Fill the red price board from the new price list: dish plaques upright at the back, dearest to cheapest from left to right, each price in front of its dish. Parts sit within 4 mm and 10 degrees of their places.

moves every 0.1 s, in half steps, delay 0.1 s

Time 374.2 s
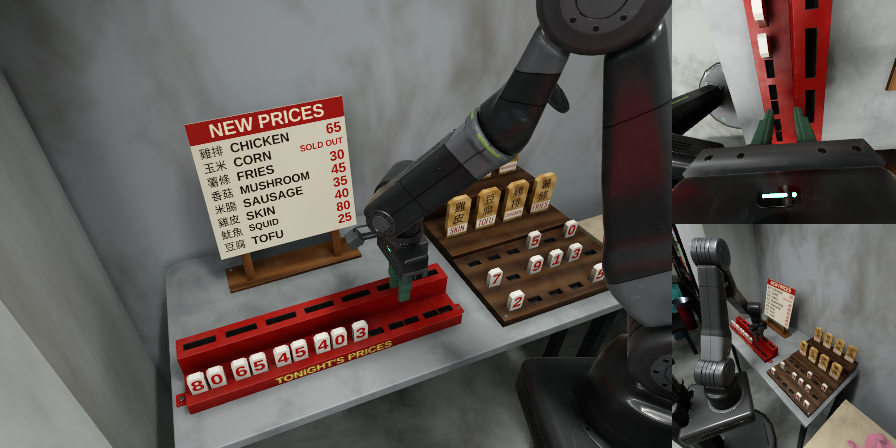C537 R530654402500600500467500594028e561518362

R594500554
R595498556
R595498556
R596500555
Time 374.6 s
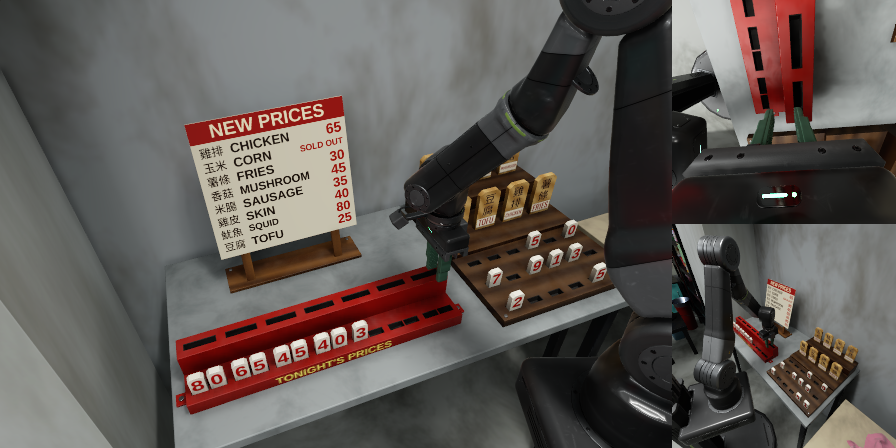C537 R550654415499600500467500594028e570517369

R596502555
R596504555
R595506556
R595508556
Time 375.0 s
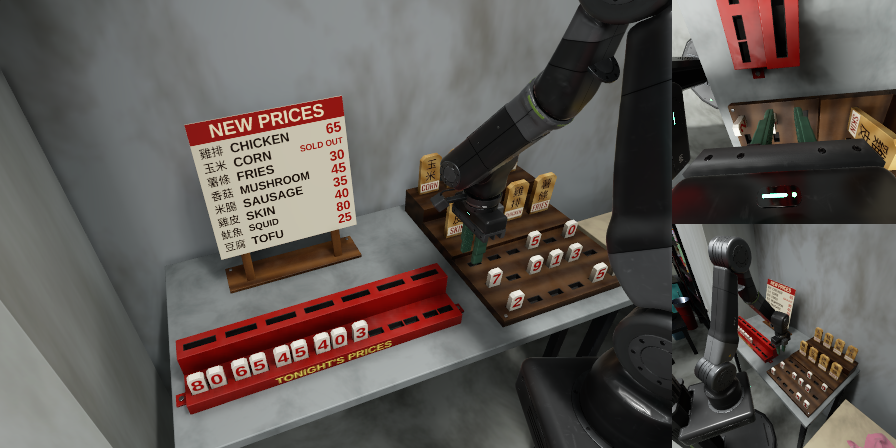C537 R570655427499600500467500594028e578517377

R595510556
R593510555
R594510554
R591508554
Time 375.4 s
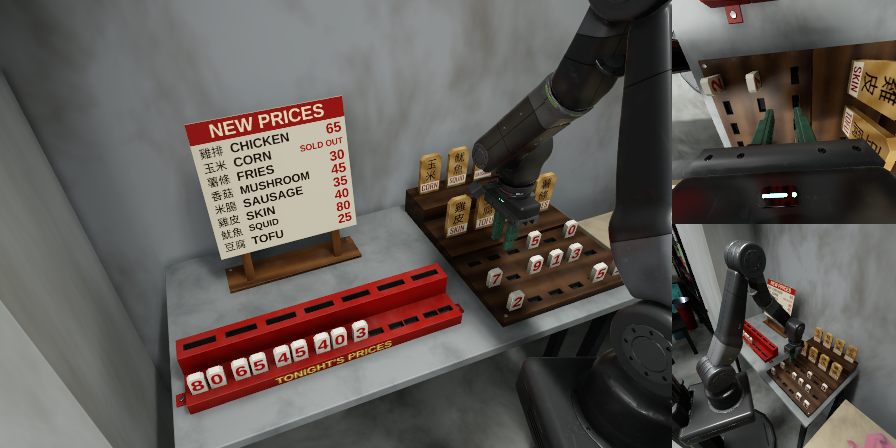C537 R589657438499600500467500594028e586520387

R584508550
R576508544
R561508535
R544508524
